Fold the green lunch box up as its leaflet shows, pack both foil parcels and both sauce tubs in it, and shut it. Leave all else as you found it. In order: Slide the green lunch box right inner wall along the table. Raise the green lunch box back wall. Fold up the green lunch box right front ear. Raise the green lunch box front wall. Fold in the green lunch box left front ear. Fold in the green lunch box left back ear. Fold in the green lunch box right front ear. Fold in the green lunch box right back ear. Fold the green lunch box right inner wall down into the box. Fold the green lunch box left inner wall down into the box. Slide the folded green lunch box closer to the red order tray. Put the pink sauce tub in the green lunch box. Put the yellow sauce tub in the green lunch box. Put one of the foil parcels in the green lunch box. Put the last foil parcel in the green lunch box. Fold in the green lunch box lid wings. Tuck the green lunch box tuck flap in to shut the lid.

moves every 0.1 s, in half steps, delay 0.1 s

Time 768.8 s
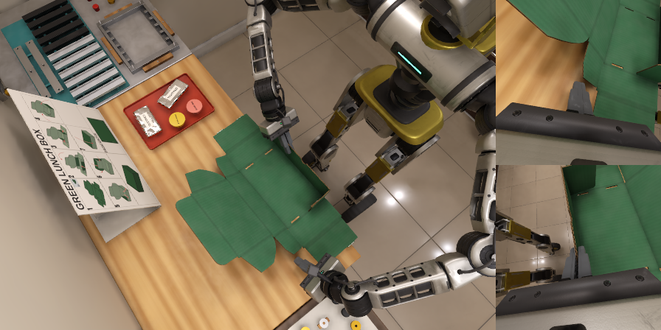C569 R536746359537577447421496439003e513691459 L534752277451574546568500573000e625688274

L484488549
L517464544500502500500
L528458546
L520460551502502501500e530472486
L503466556502504501500
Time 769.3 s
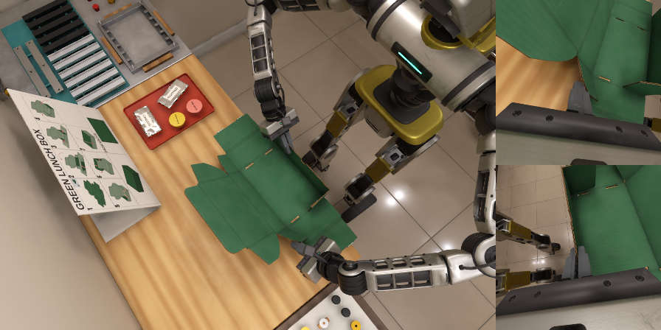C569 R536746359537577447421496439003e513691459 L535744290451574546569500573000e631684272

L487474558502504501500
L470488559502504501500
L460502553503504502500
L455518545503504502500
R500500500501500498500 L455532538
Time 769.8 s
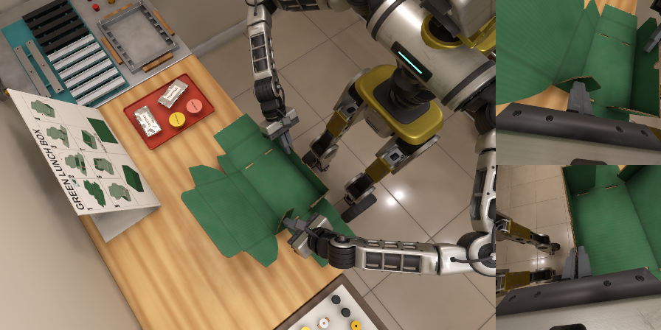C569 R536746359537577447421496439003e513691459 L526743304452573549571500570000e623685274

L455542526500504500500
L460546515
L477530507
L493512503502500501500
hold
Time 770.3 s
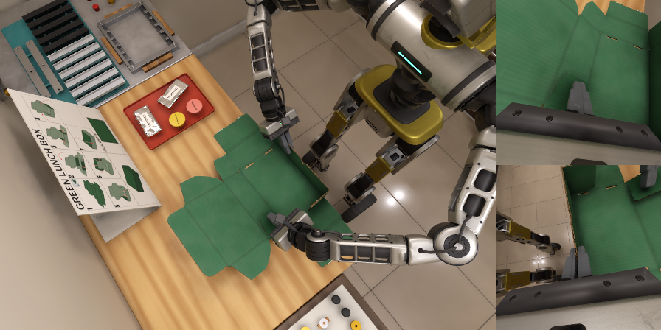C569 R535746359537577447421496439003e513691459 L518751308453572551573500569000e614690279

hold
L511464490508500510512
L521430482519500519518
L521422482524502522500
L514432492524502522517
